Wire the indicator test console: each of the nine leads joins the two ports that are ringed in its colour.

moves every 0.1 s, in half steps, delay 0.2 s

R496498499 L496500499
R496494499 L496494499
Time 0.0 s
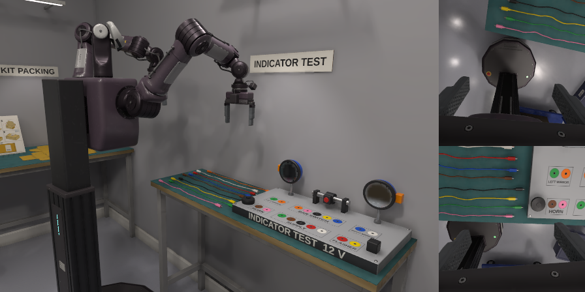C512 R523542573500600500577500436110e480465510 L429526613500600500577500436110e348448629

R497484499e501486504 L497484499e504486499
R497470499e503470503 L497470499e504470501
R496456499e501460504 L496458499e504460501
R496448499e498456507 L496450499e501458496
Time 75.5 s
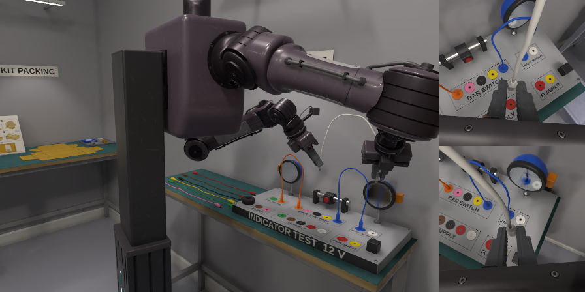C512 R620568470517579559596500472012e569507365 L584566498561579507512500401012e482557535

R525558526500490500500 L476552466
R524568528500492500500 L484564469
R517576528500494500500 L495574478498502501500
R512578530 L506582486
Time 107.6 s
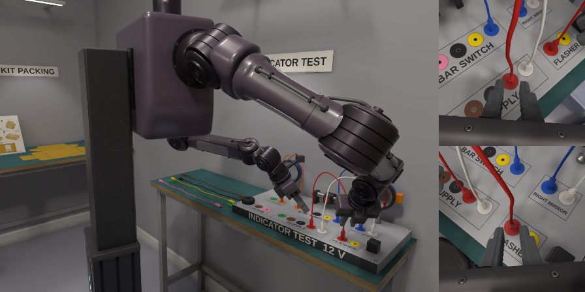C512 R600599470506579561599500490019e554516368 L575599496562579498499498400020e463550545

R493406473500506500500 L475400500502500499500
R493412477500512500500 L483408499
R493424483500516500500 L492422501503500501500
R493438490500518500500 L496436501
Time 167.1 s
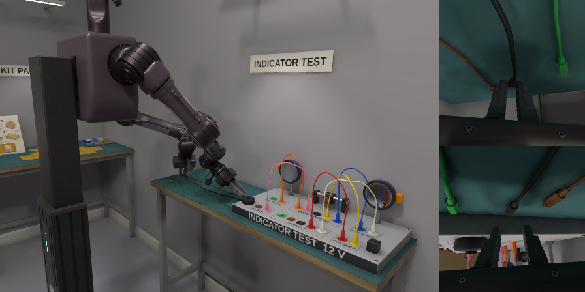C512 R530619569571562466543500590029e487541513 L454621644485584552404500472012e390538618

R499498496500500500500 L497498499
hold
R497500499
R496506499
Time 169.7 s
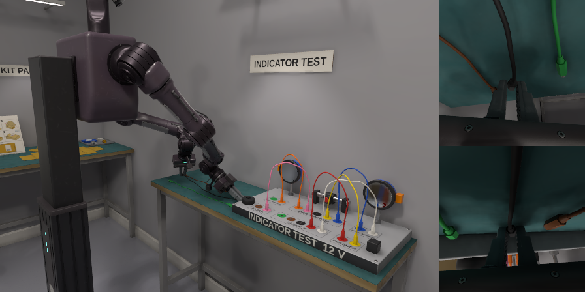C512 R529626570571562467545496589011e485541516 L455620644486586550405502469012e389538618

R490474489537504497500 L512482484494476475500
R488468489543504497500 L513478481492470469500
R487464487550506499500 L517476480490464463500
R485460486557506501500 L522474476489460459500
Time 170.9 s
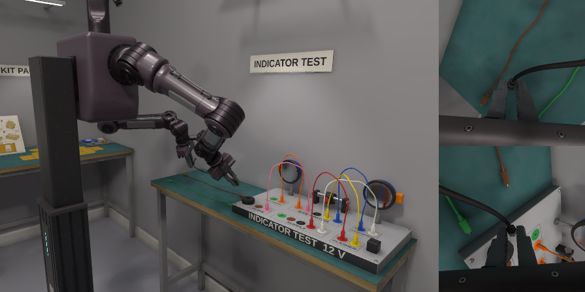C512 R520601562557576532569435532011e505522465 L470601629527590533481539410012e370548612

R482438495534522540500 L538432450483462466500e511518469
R479434499531524543500 L541426445481464468500e523520459
R477430501529528543500 L542424440483466472500
R477426505529530543500 L544422440483466474500
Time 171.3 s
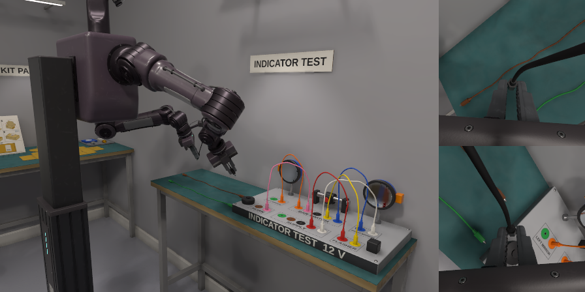C512 R516587561539580546589455503011e504514454 L478586618541586532518526405012e372553604

R476428510525530538500 L540430443484470476500
R476434512519528534500 L536436449486474477500
R478444511517522528500 L527448460488478483500
R483452512514518523500 L521458468489484487500
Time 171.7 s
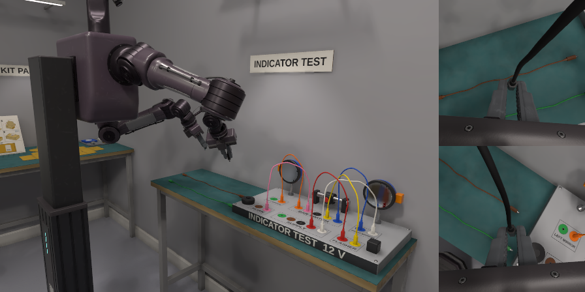C512 R511572563526581553596484477011e504509451 L488571606549581532543510410012e379555597

R486464509509514516500 L515470476493488490500
R489476506507510508500 L509480482498492492500
R493486504 L503490491499496496500
R496494501501502502500
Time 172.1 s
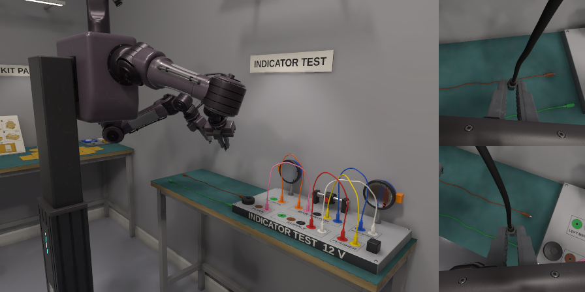C512 R509564565522579557594499465011e505507450 L492564600552579533553501415012e384554597

hold
L496500501
hold
hold
R494500502 L496498501
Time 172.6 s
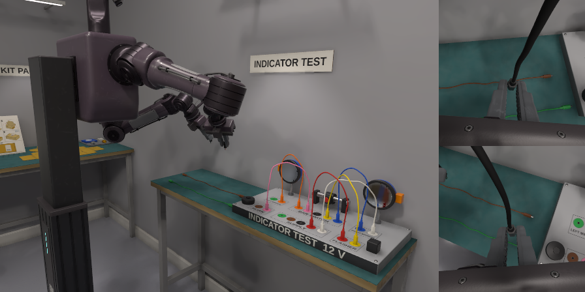C512 R509563565522579557593500464011e505507450 L492563600552579533553500415012e384554597

hold
hold
hold
B500498499
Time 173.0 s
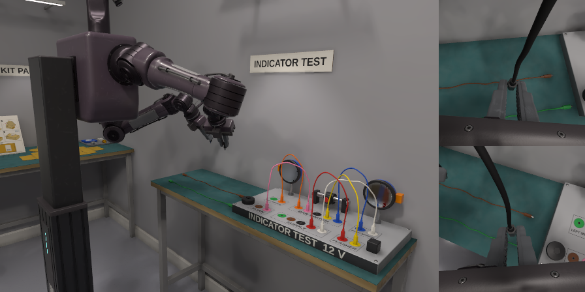C512 R508563565522579557593500465011e505508451 L492563600552579533553500415012e384554596

B502492497
R497498499 B504484494
L501500497 B506476490
B507468487
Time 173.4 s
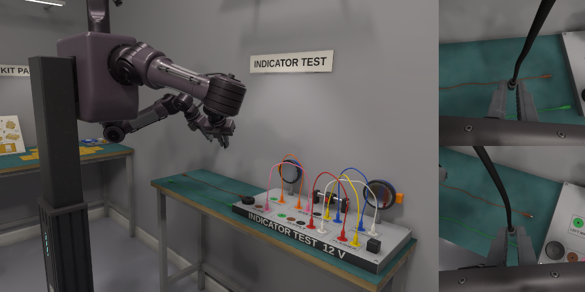C512 R510563564522579557593500464011e507508448 L494563599552579532553500415012e388554595

B509460484
B510455482
B511450479
B511446478
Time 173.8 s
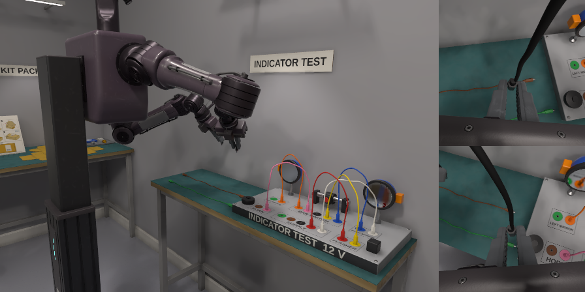C512 R525563550525579556592500460011e518508433 L511564586553579530549500413012e405554585

B512444477
B512443477
B512443476
B512444477
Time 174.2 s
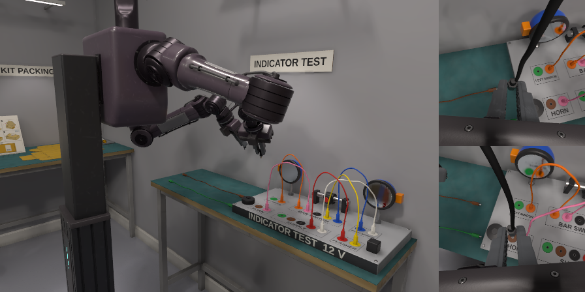C512 R547563526528579554589500454011e532508410 L535564563555579526543500410012e431554570

B511446478
B511450479
B510455481
B509460484
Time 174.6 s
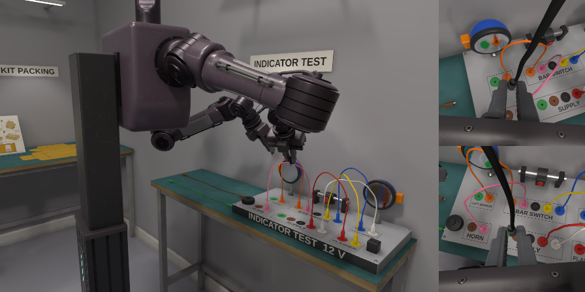C512 R568564500532579552585500448011e544508386 L559564538557579523536500407012e454554553

B507467487
B506475489
B504483492
B502491496
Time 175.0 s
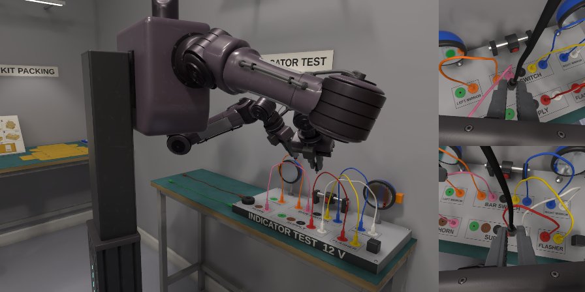C512 R581564482534579551583500444011e552508371 L574564520558579520532501405012e468554541

hold
hold
hold
hold
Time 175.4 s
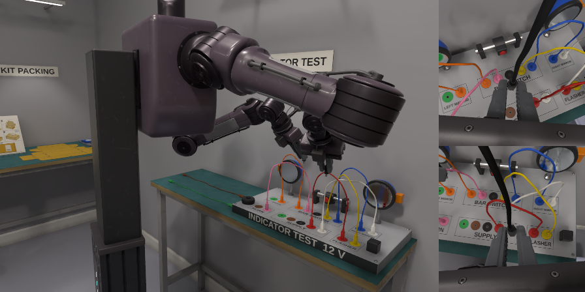C512 R583563478535579550582500443011e552508369 L576564517558579519531500405012e470555539

hold
hold
hold
hold
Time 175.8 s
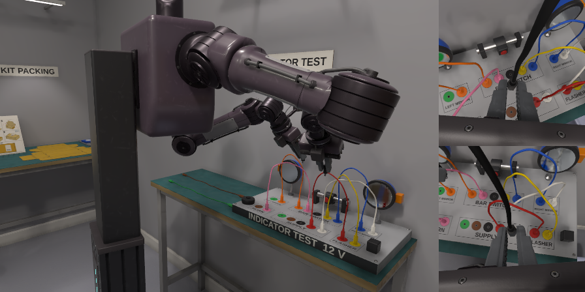C512 R584563478535579550582500443011e552508368 L577564517558579519531500405012e471554539

hold
R496498501
hold
hold
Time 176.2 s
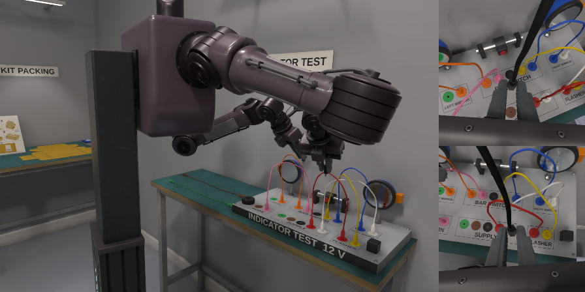C512 R583563479535579550582500443011e552508368 L576564517558579519531500405012e470554539

hold
R498508501 L502504499500496500500
R498520501 L506510500499494498500
R499534503 L511522503499490498500
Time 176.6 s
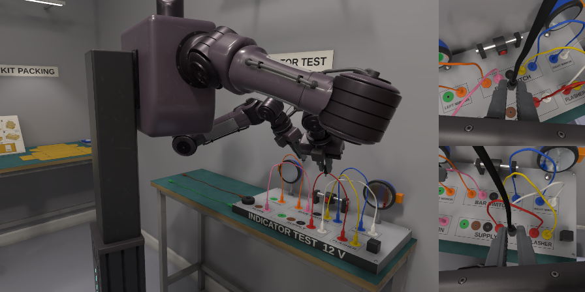C512 R584564478535579550582500443011e552508368 L577564516558579519531500405012e471554540

R499548504 L515534501497488499500
R501562504 L520548504498488501500
R501572502502500499500 L525562507497488499500
R501572504 L528574508497488499500
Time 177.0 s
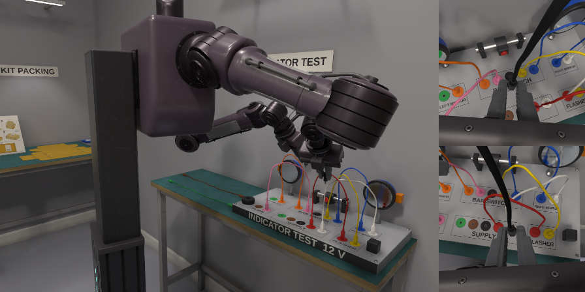C512 R584571479535579550582500443011e551510368 L580569516557579523538500407012e473551544

R499568504 L531586511499490498500
R499556503501500502500 L530590514
R499542503 L526590517500498500500
R498524501 L523582514
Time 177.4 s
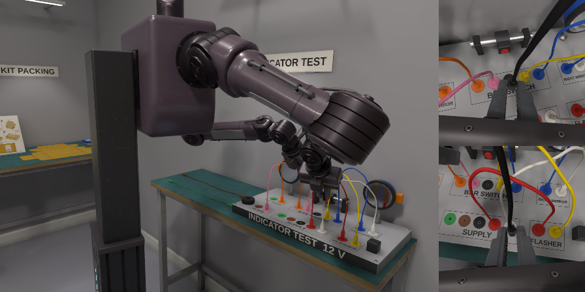C512 R585589480535579551582501443011e549517370 L587588519555579528546499411012e480545550

R496510501 L520572510
R496502501 L514556506e521492487
L508542506
R498498501 L503528503
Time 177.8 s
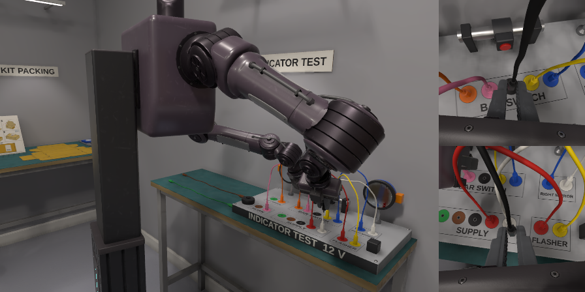C512 R585594480534579551582502443011e548519370 L593606522555579528547499412012e485543548

L500516500
hold
L498500501
hold
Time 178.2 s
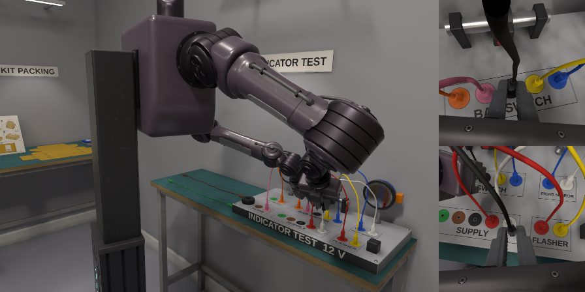C512 R585594480534579551582502443011e548519371 L594611522555579528547499412012e486543546

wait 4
L497496499
hold
hold
hold
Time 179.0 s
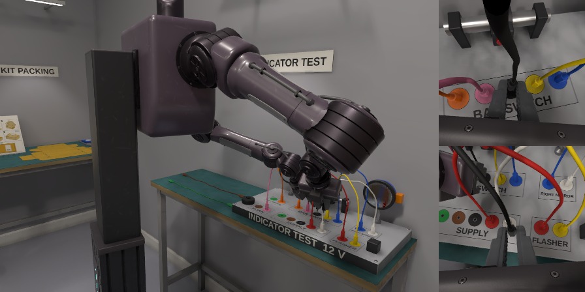C512 R585594480534579551582502443011e548519370 L595611522555579528547499412012e486543546

L497506503
L497514503499500498500
L496514501
L496510501
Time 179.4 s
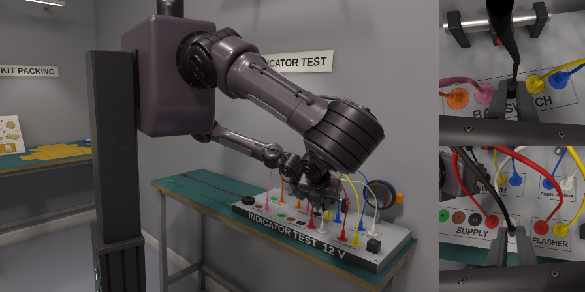C512 R585594480534579551582502443011e548519370 L595613522555579528547498412012e486543546

L496510501
L496510501
L496514501499500503500
L494516502499500504500
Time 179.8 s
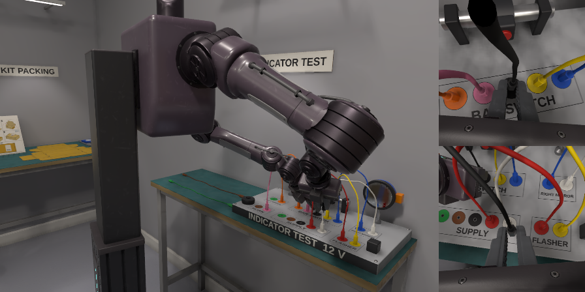C512 R585594480534579551582501443011e548519370 L594615522556578528547498412012e487543546

L495514504
L495514504
hold
hold
L493518504
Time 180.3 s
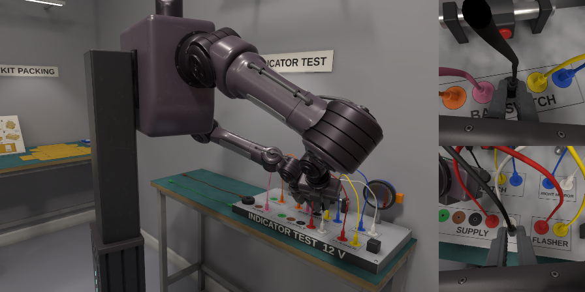C512 R585594480534579551582501443011e548519371 L594615522555579528547498412012e487543545

L493524504499500504500
L491526505
L491528505500502506500
hold
hold
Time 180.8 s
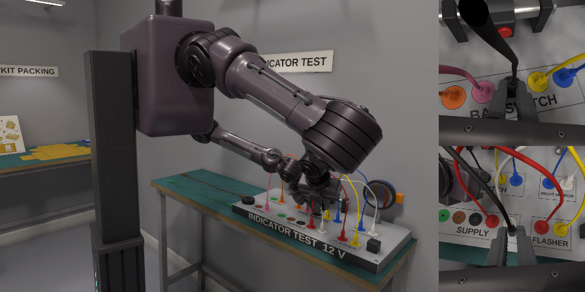C512 R585594480534579551582501443011e548519371 L594616522555578528547498412012e487543544

L489524506498500507500
hold
L492514502499500503500
L496502501500500500510
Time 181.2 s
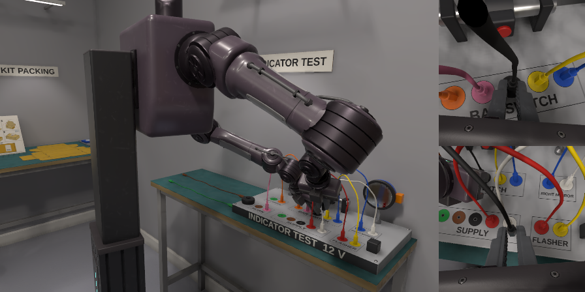C512 R585594480534579551582501443011e548519371 L594617522555579528546499411012e487543544

L496500501500500500508
L496498501
hold
hold
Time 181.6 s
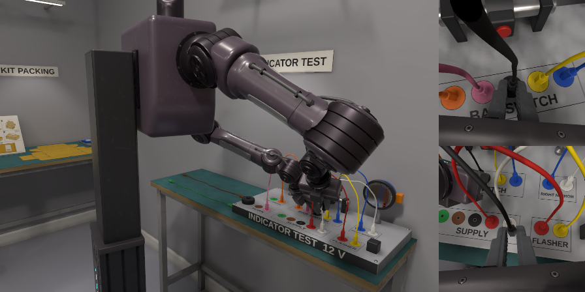C512 R585594480534579551582502443011e548519371 L594617522555578528546499411012e487544545

hold
hold
L498496501
L496492499
L491482499
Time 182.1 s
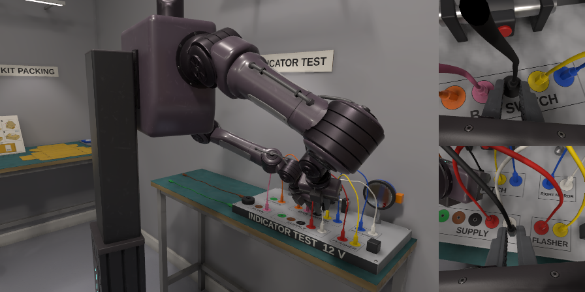C512 R585594480534579551582502443011e548519370 L594616522555579528546499411020e487543545

L488474495
L484462495
L481448493e490496520
L476434491
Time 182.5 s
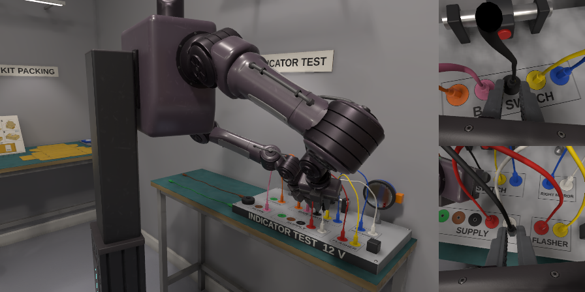C512 R585594480534579551582502443011e548519370 L592611521555579528546499411020e484544547

L474422490
R494500506 L470416486
R489500512 L469408487
R482502523 L467406490500504500500
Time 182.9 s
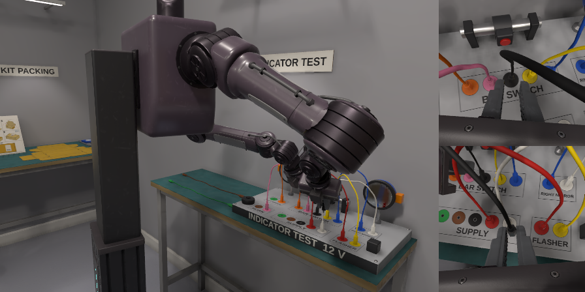C512 R585594480534579551582502443011e548519371 L587595519556578528546498411020e480544551

R473504534 L470408493500508500500
R469510546499498498500 L472418497500510500500
R468516552e507536540 L474428498503512501500
R470526556e506540546 L479442500503512501500
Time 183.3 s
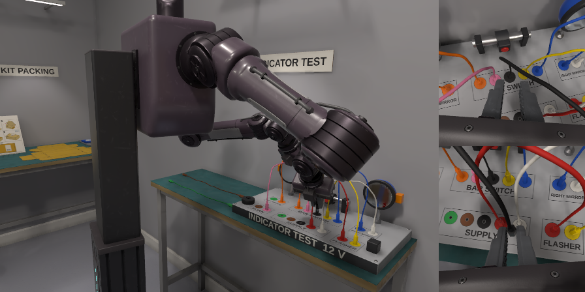C512 R580595487534579551582501443011e549525375 L581575517557579524542498409020e474549548

R472536555 L484454503500512500500
R477540547 L489468504500510500500
R485540538 L490480503502508499500
R494538527 L492490502
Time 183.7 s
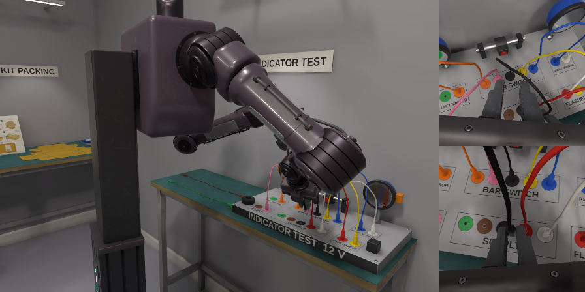C512 R574603499534579551583501444011e549534385 L577565517558579520533499406020e471554541

R499532515 L496496501500502500500
R501522508
R499514504
R498506501
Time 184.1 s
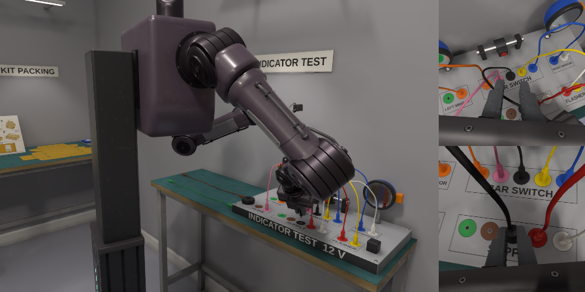C512 R574610503534579551583501444011e548538390 L577563517559579519531500405020e470554540

hold
hold
hold
hold
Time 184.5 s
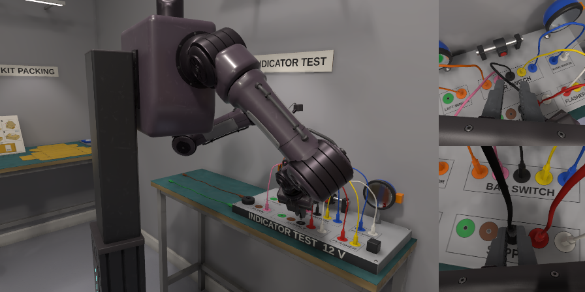C512 R574611503534579551583501444011e548538390 L577563517559579519531500405020e470554540

hold
hold
R500504500502500499500
R500510500
R498512501
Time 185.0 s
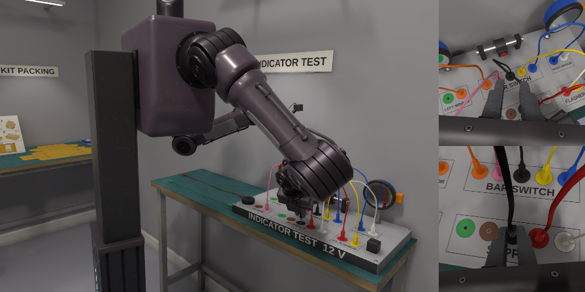C512 R574611503534579552583501444011e548538390 L577563517559579519531500405020e470554540

R496510501
R497510499
R497512499498500501500
R497514497
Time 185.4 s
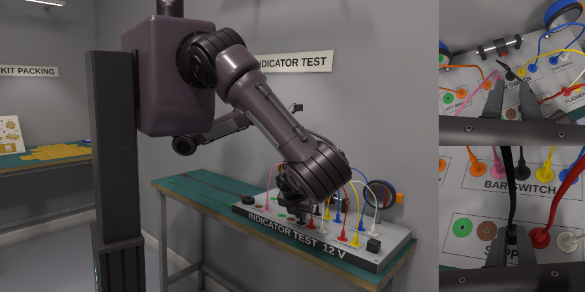C512 R575614503534578552583501444011e547539391 L577563517559579519531500405020e470554540

R497518497496500501500
hold
hold
hold
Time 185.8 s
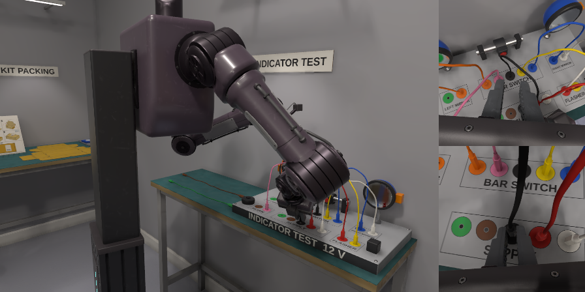C512 R574615503534578552582501443011e547539391 L577563517559578519531500405020e470554540

R498518494496500501500
R498524492494500502500
R496528493
R496530493
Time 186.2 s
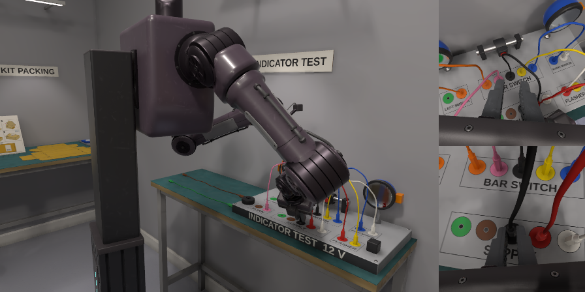C512 R574615503534578552582501443011e547539391 L577563517559578519531500405020e470554540

hold
hold
hold
hold
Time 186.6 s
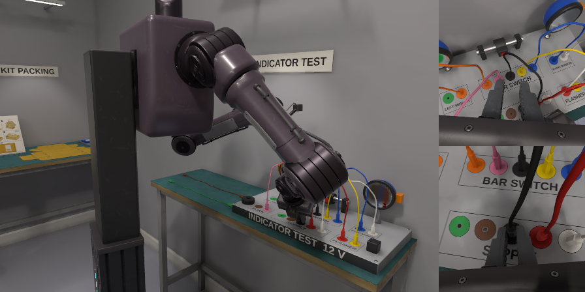C512 R575616503534578552582501443011e547540392 L577563517559579519531500405020e470554540

hold
R495524491493500504500
hold
R498512494496500501500
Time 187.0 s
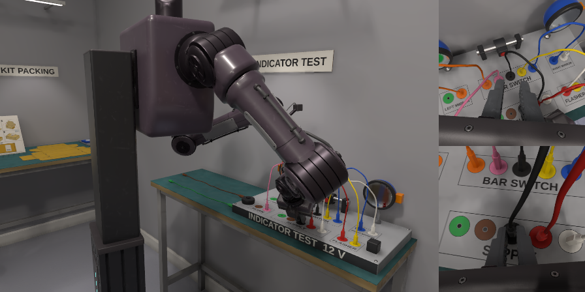C512 R575616503534578552582501443012e547540392 L577563517559578519531500405020e470554540

R499502498500500500510
R500498500500500500508
hold
hold
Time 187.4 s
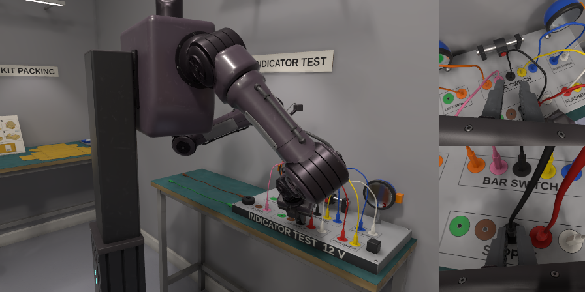C512 R575616503534578552583502444011e547540391 L577564518559579519531500405020e470554540

hold
R496496499
R495492497
R494484494e506490494
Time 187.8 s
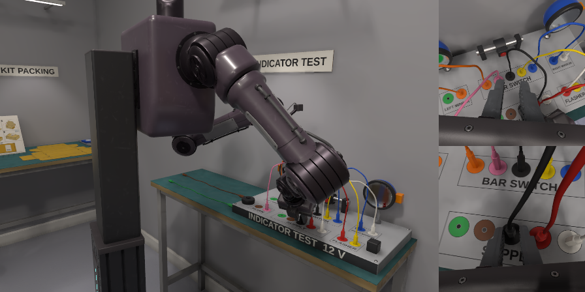C512 R575616503534578552583502444019e547540391 L577563517559579519531500405020e470554540

R491474492
R490462489 L497498499
R487450485
R483436480
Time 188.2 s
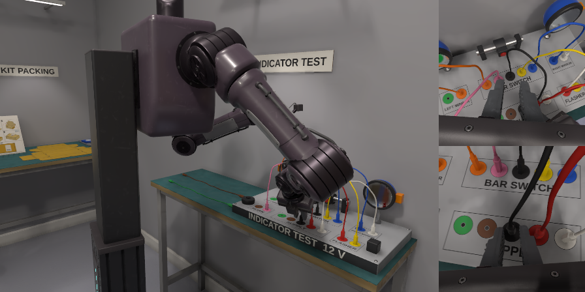C512 R573611501534578552582502443019e548537388 L577563517559579519531500405020e470554540

R482424476 L498498501501500502500
R483414474
R485410473e512462471 L496500501500500500500
R491410471e517458474 L496500501
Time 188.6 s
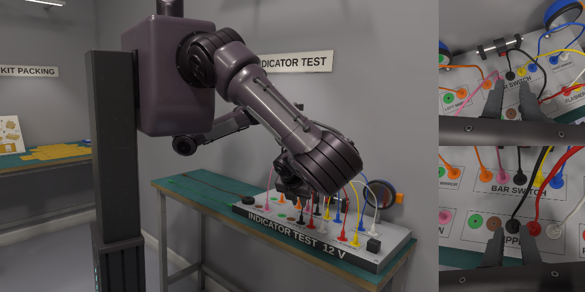C512 R571597497534578552582502443019e548533383 L577563517558579519531500405020e471554539

R500414468
R516422465
R528432464
R536442463
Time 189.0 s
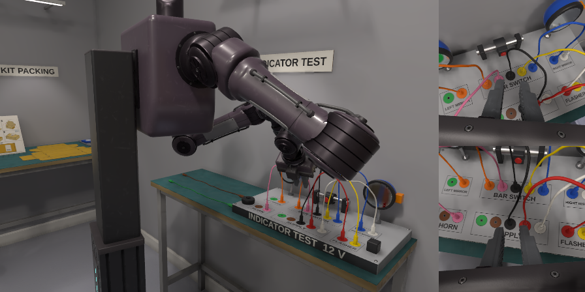C512 R571576489534578552583501444019e551521375 L577563517558579519531500405020e470554539

R540454466499500498500
R539466471
R537476478
R529482484
